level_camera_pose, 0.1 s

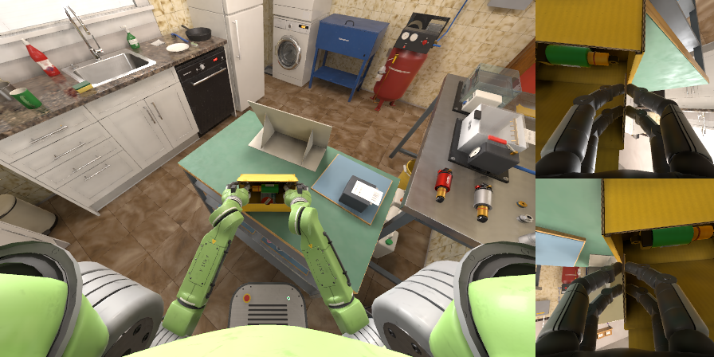R 109 623 396, 3 59 81, -100 -5 8, 0, tips 18 -9 147, 18 7 147, -18 7 147, -18 -9 147. L -113 621 400, 1 59 81, -100 5 -3, 0, tips 18 7 146, 18 -6 146, -18 -7 146, -18 6 146. Base. Head 0 54. Camera 1559, 0 81 58, 100 0 0
R527656349503559581400495508000t500500500i500500500m500500500r500500500 L472655350501559581400505497000t500500500i500500500m500500500r500500500 B500500500 E500500

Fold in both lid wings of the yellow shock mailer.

R527656348504558581400495508002t500499499i500502499m500502499r500499499 Lt500484492i500521489m500521489r500479488
